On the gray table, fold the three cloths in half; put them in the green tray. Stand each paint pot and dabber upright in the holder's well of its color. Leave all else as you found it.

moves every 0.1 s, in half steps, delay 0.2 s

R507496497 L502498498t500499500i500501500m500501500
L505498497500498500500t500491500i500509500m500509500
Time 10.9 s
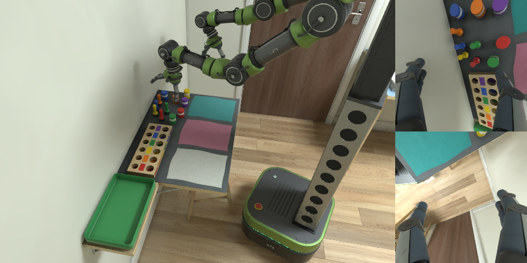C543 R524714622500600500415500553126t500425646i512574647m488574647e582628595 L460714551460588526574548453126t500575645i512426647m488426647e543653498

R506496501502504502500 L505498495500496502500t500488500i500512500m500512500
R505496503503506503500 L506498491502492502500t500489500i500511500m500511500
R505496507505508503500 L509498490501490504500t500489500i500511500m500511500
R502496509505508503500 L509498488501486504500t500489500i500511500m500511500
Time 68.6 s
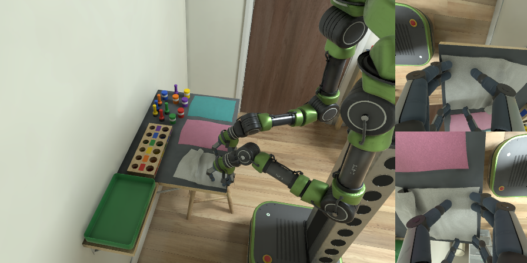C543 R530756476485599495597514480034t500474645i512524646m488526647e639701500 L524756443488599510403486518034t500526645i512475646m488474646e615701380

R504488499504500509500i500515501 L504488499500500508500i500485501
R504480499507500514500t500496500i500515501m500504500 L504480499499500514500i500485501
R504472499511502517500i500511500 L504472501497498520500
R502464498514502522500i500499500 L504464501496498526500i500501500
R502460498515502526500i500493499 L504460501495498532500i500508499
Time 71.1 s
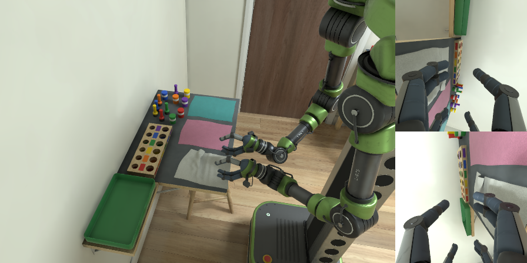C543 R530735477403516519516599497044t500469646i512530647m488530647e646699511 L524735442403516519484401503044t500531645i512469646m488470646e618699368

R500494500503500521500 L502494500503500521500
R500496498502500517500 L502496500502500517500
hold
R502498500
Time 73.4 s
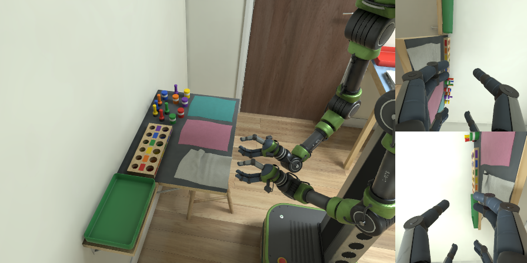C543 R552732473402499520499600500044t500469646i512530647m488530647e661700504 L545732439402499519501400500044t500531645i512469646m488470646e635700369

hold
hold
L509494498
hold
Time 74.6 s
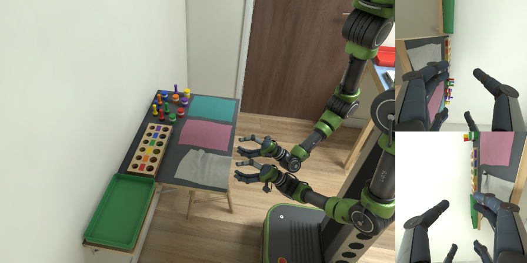C543 R549733474402500520500600500044t500469646i512530647m488530647e661700504 L543733439402500519500400500044t500531645i512469646m488470646e634700369

R500546500e500546500 L500546500e500546500
R500560500e497554497 L500560498e497554503
R502566500e493556496 L502566500e496556507
R502564498e495556497 L502564500e497556505
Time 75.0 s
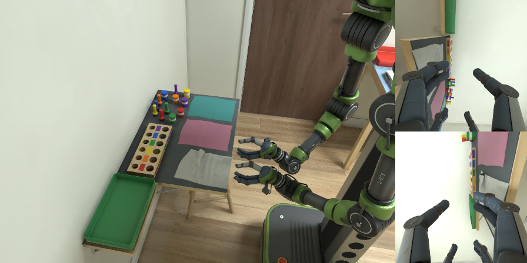C543 R549737474402500520500600500044t500469646i512530647m488530647e661704503 L543737439402500519500400500044t500531645i512469646m488470646e634704369

R502558498e498556500 L502558500e500556502
R500554500e502556500 L500554498e500556498
R502554500e502556500 L500554498e500556498
R502554500e500556500 L502554498e500556500
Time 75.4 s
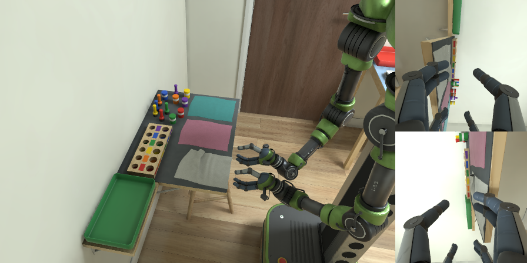C543 R549749474402500520500600500044t500469646i512530647m488530647e660716503 L543749439402500519500400500044t500531645i512469646m488470646e634716370

R502554500e500554500 L502554500e500554500
R500552500e500554500 L502552500e500554500
R500550500e502554500 L500550500e500554498
R500540500e507554506 L500540500e504554493
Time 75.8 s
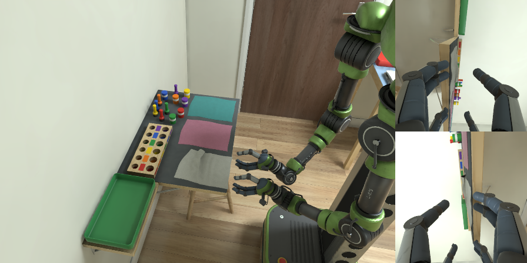C543 R549758474402500520500600500044t500469646i512530647m488530647e660725503 L543758439402500519500400500044t500531645i512469646m488470646e634725370

R502528500e507540506 L500528500e504540493
L502512500
R502504498
hold
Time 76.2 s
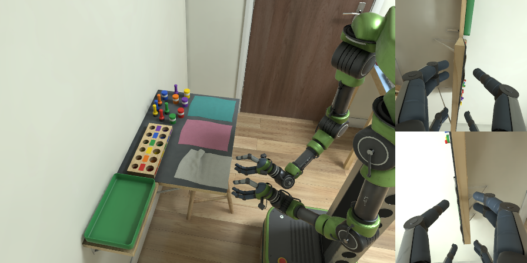C543 R549764474402500520500600500044t500469646i512530647m488530647e661732504 L543764439402500519500400500044t500531645i512469646m488470646e635732369

hold
hold
R496498501 L496500499
R489498502 L490498500
R481496502 L481498502
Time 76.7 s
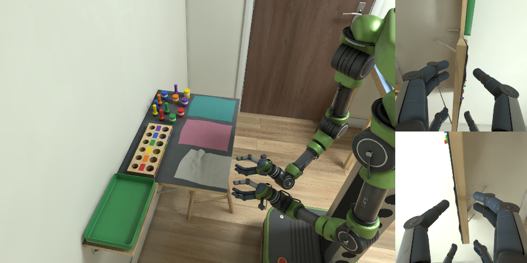C543 R549764474402500520500600500044t500469646i512530647m488530647e661732504 L543764439402500519500400500044t500531645i512469646m488470646e635732369

R474496504 L474498504
R468496505 L468498505
R463498508 L464498506
R459498507 L459498507
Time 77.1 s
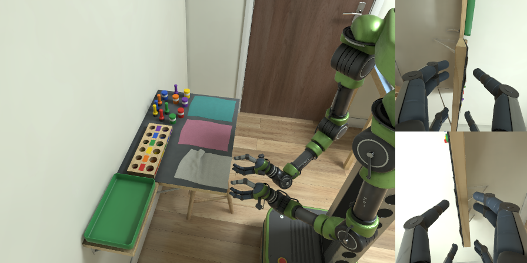C543 R545764474402500520500600500044t500469646i512530647m488530647e659732502 L539764440402500519500400500044t500531645i512469646m488470646e634732371

R457498509 L457498509
R457498509 L457498507
R457498509 L457500507
R457500507 L459500507
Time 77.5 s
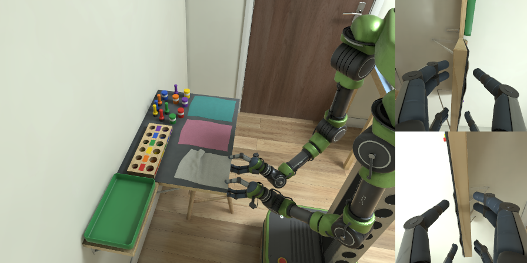C543 R539764475402500520500600500044t500469646i512530647m488530647e657733499 L533764441402500519500400500044t500531645i512469646m488470646e633733374

R459500507 L459500507
R461502508 L463500508
R468504507 L468504507
R476508505 L476508505
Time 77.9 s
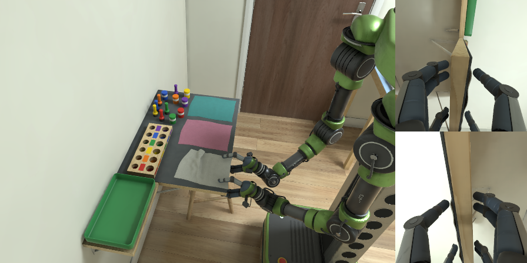C543 R531764477402500520500600500044t500469646i512530647m488530647e651733495 L525764442402500519500400500044t500531645i512469646m488470646e629733380

R487514503 L487514501
R494514501 L496514501
R500512500 L500514500
R500508500
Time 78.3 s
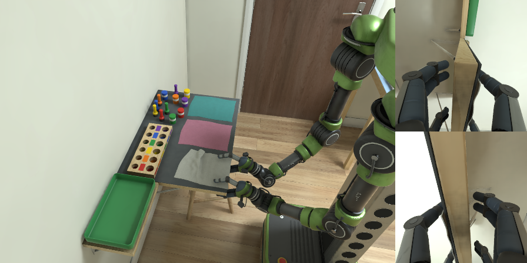C543 R528765478402500520500600500044t500469646i512530647m488530647e648734494 L522766443402500519500400500044t500531645i512469646m488470646e627734382

hold
R504500499 L504500499
R509500498 L509500498t500499500
R515500497 L515500497
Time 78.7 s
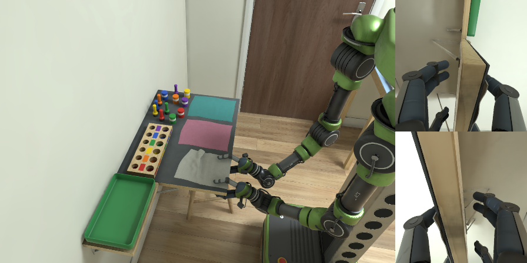C543 R528767478402500520500600500044t500469646i512530647m488530647e647734493 L522767443402500519500400500045t500532645i512469646m488470646e626734383

R519498496 L519500496
R524498495 L524500495t500498500
R528500496 L524498495
R528500496 L526500496
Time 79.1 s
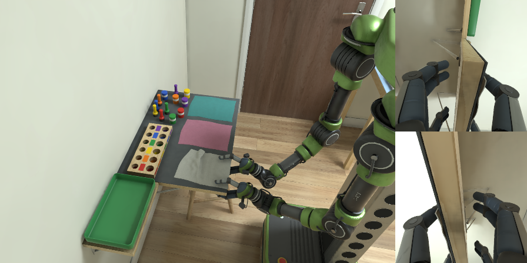C543 R530767477402500520500600500045t500468646i512530647m488530647e649734494 L524767442402500519500400500046t500533646i512469646m488470646e627733382

R528500494 L526500496t500497499
R528498494 L526500496
R528500494 L526500494
R526498496t500502500 L526500496
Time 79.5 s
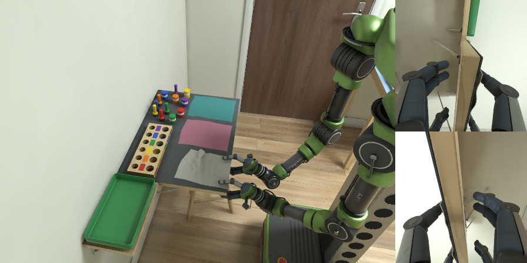C543 R535767476402500520500600500045t500468646i512530647m488530647e652733496 L528767442402500519500400500045t500532646i512469646m488470646e629733379

R524498495 L526500496
R521498497 L521498497t500496499
R517500498 L515498495
Rt500502499
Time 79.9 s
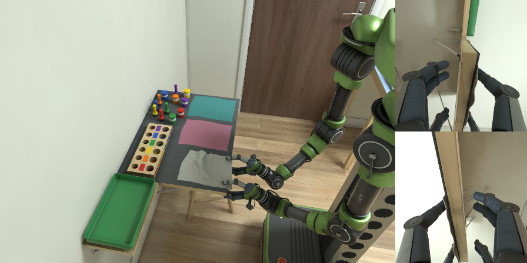C543 R538767476402500520500600500045t500468646i512530647m488530647e654733497 L531767441402500519500400500045t500532645i512469646m488470646e631733378

L506500499t500496500
R502500498
hold
hold
R502496500
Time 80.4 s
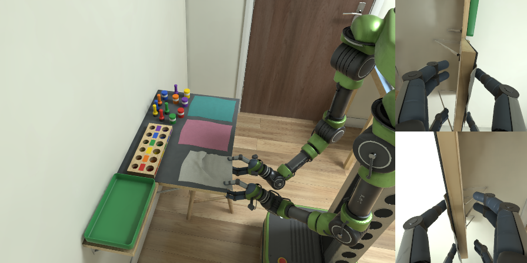C543 R539767475402500520500600500045t500468645i512530647m488530647e655733498 L533767441402500519500400500045t500532646i512469646m488470646e631733377

R500492500
R498486502 Lt500495499
R494484501t500502500
R487486503t500500501
R481492504t500499501
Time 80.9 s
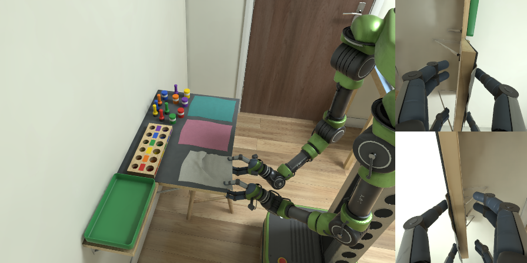C543 R539766475402500520500600500043t500470645i512530647m488530647e655733498 L533767441402500519500400500045t500532646i512469646m488470646e631733377

R476496505
R474498504t500499500
R478504505
R483510504
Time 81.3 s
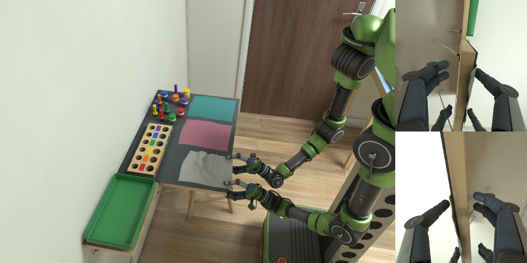C543 R536765476402500520500600500044t500470646i512530647m488530647e654733497 L533767441402500519500400500044t500531646i512469646m488470646e631733377

R489514502
R492514500
R496512499 Lt500495499
R500510500
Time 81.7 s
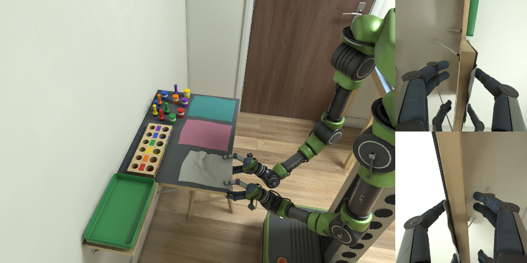C543 R533766477402500520500600500044t500469646i512530647m488530647e651733495 L533767441402500519500400500044t500531646i512469646m488470646e631733377

hold
hold
R502502500
R504502499t500503499
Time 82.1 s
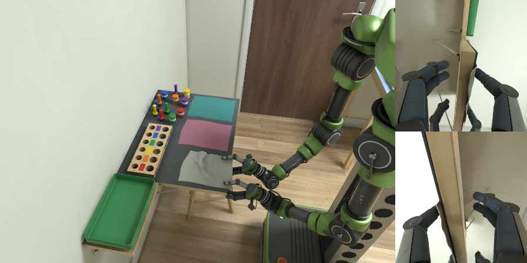C543 R533767477402500520500600500046t500467646i512530647m488530647e650733495 L533767441402500519500400500044t500531646i512469646m488470646e631733377

R508502500t500504499
R513500499t500505499
R515500497
R517500498t500506499 Lt500494498
R519502498t500506499
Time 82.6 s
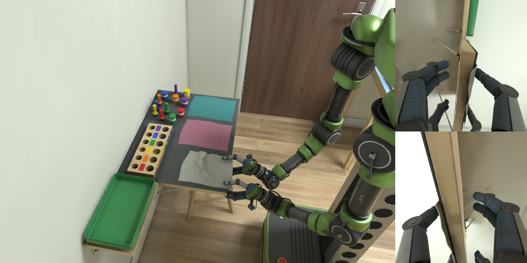C543 R533768476402500520500600500047t500466646i512530647m488530647e651733495 L533767441402500519500400500044t500531646i512469646m488470646e631733377

R519502498t500507499
R521502497
R521502497
R519502496t500508499 Lt500495499
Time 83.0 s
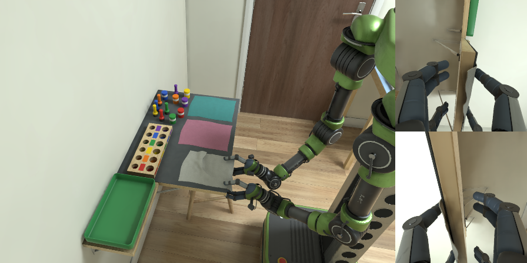C543 R535768476402500520500600500046t500467646i512530647m488530647e652733496 L532767441402500519500400500044t500531645i512469646m488470646e631733377

R519502498
hold
R515502499t500508498
hold
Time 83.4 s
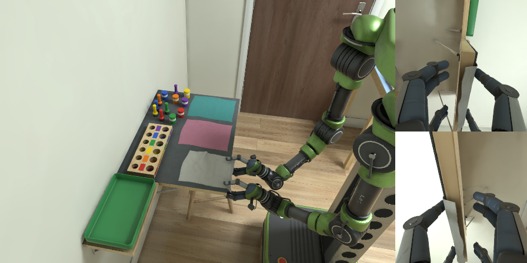C543 R538767475402500520500600500046t500467646i512530647m488530647e653733497 L532767441402500519500400500044t500531645i512469646m488470646e631733377

Rt500509498
hold
hold
R506494499t500509498 L502496498
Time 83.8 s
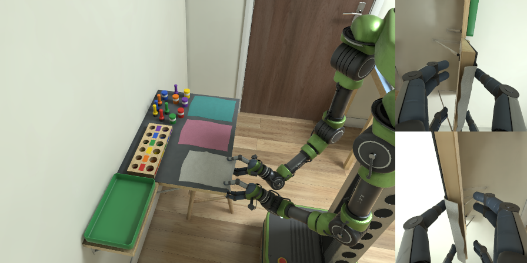C543 R539767475402500520500600500045t500468646i512530647m488530647e654733497 L532767441402500519500400500044t500531645i512469646m488470646e631733377

R506488499 L504490499t500495500
R511484498 L509488498
R515488497 L515488497
R523492497 L521492497
R530496496t500501499 L526494496t500502500
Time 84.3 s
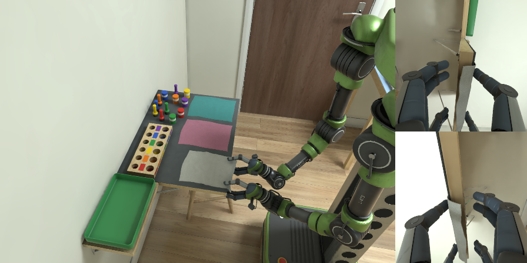C543 R539766475402500520500600500040t500473645i512530647m488530647e655733498 L533766441402500519500400500041t500528645i512469646m488470646e632733376

R528498496t500499500 L526498496t500504500
R522498495t500496501 L522500495
R513500497t500494502 L513500497t500503500
hold
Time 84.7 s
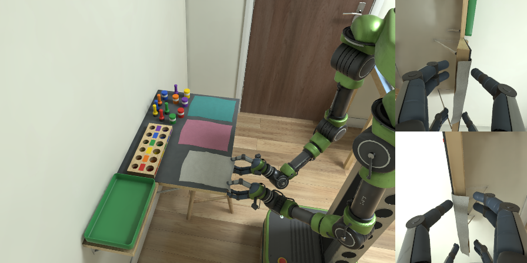C543 R544765475402500520500600500038t500475644i512530647m488530647e658732501 L537765440402500519500400500042t500529645i512469646m488470646e634732372

hold
R502498500t500498500
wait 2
Rt500505500i500495500m500495500 L502498500t500496500i500505500m500504500
R502496500 L502496500
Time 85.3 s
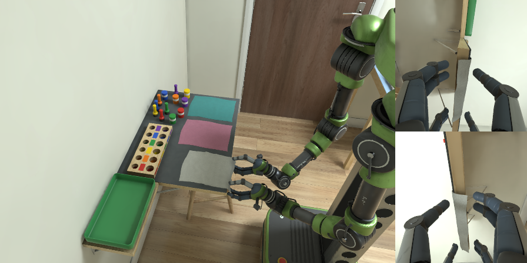C543 R545765474402500520500600500044t500469645i512530647m488530647e659732501 L538765440402500519500400500044t500531645i512469646m488470646e634732372

R502494500t500505500i500495500m500495500 L502494500t500496500m500504500
R502494498t500505500i500495500m500495500 L502494500t500496500i500505500m500504500
R500494498t500505500i500495500m500495500 L500494500t500496500i500505500m500504500
R500494498t500505500i500495500m500495500 L500494498t500496500m500504500
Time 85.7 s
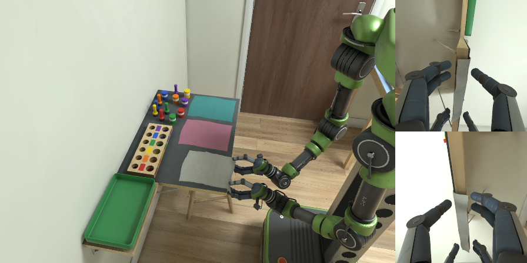C543 R545764474402500520500600500033t500474645i512525647m488525647e659732501 L538764440402500519500400500035t500527645i512474646m488474646e634732372

R502494500t500505500i500495500m500495500 L502494498t500496500i500505500m500504500
R504494501t500505500i500495500m500495500 L504494499t500496500i500505500m500504500
R504494499t500505500i500495500m500495500 L504494499t500496500m500504500
R504494499t500505500i500495500m500495500 L504494499t500496500i500505500m500504500
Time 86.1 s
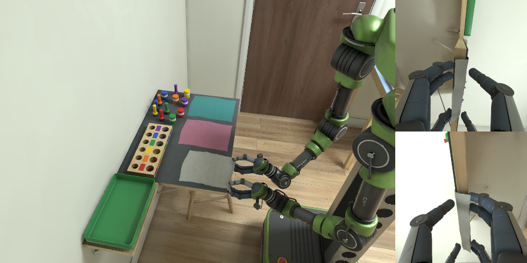C543 R545764474402500520500600500023t500480645i512520647m488520647e659732501 L538764440402500519500400500026t500522645i512479646m488478646e634732371

R504494499t500505500i500495500m500495500 L504494499t500496500i500505500m500504500
R506494499t500505500i500495500m500495500 L506494499t500496500m500504500
R506494499t500505500i500495500m500495500 L506494499t500496500i500505500m500504500
R506494499t500505500i500495500m500495500 L506494499t500496500i500505500m500504500
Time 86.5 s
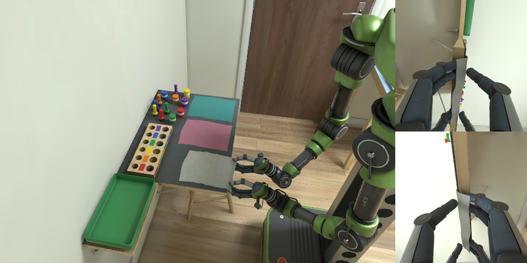C543 R545763474402500520500600500012t500486646i512514647m488514647e660732502 L539763439402500519500400500017t500518645i512485646m488483646e635732371

R504494499t500505500i500495500m500495500 L504494499t500496500i500505500m500504500
R504494499t500505500i500495500m500495500 L504494499t500496500i500505500m500504500
R504494499t500505500i500495500m500495500 L504494499t500496500i500505500m500504500
Rt500505500i500494500m500495500 Lt500496500i500505500m500504500
